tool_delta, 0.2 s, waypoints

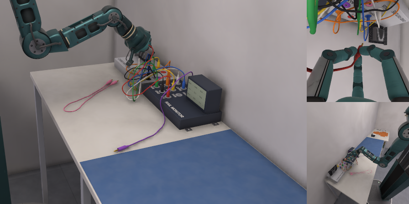R 9 503 1458, 35 53 77, -69 -42 60, 7, tips 0 -11 152, 11 6 150, -11 6 151. Base. Camera 677, 3 45 89, 100 -6 0

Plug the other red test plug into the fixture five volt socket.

R482510534505517461493t500513493i485491490m517490489 B500500500
